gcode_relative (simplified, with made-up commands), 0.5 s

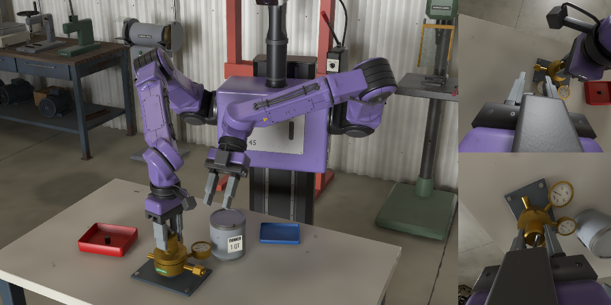R 582 -156 911, 0 0 -100, -92 39 0, 39. L 528 -50 998, 63 -10 -77, -16 -99 0, 38. Base. Camera 1606 274 1607, -89 -24 -39, -26 97 -2

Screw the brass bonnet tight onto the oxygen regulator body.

T1 G91 G1 X0.0 Y0.3 Z0.5 A0.0 B0.1 C52.1 S61.3
